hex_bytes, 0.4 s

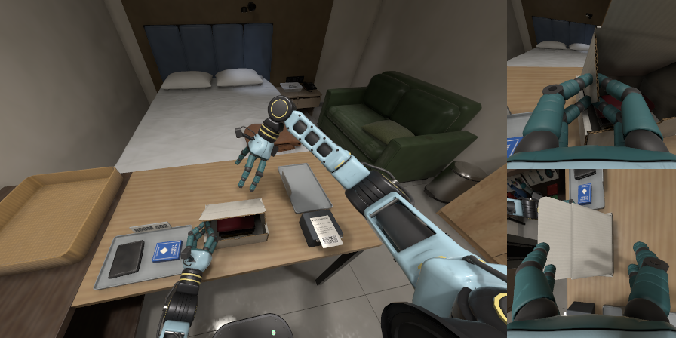R -28 393 376, -48 83 -28, -15 23 96, 112, tips 19 -66 131, 19 66 131, -19 66 131, -19 -65 131. L -164 559 273, 9 0 100, 99 -8 -9, 0, tips 19 8 131, 19 -4 130, -19 -6 129, -19 7 130. Base. Camera 1458, 0 70 71, 100 0 0

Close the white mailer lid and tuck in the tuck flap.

84072BA2F82B7D18050008008008008008008008008008008008008008007F97FF800800800FFF800800800800800800800800800800800800800800800
